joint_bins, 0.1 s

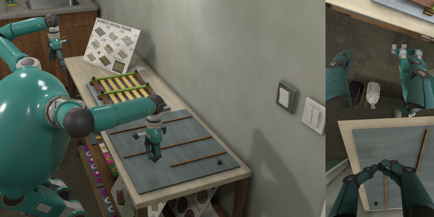R joints 101 137 -77 124 113 -79 -66, 308 -481 97, 1 4 -100, 22 97 4, 7, tips 0 -12 145, 12 12 146, -12 14 146. L joints 124 130 -69 132 -60 104 -56, 290 404 191, 0 0 -100, 0 -100 0, 126, tips 0 75 145, 12 -74 147, -12 -74 147. Torso joints 354. Base. Camera -344 -1458 958, 51 71 -48, 82 -58 0

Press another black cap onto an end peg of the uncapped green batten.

127 116 137 130 127 125 144 0 128 128 128 128 128 128 128 128 128 128 128 128 128 128 128 128 255 128 128 128 128 128 128 128 128 128 128 128 128 128
